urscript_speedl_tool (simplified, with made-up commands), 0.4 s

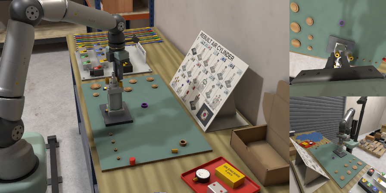R -116 620 1287, 0 100 1, 58 1 -81, 20. Base. Camera 1667, 0 49 87, 100 1 0

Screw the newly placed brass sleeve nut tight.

speedl(in_tool([0.000, -0.001, 0.001, 0.01, -0.01, -2.00]), a=5)
rq_move(209)
set_base([0.000, 0.000, 0.000])
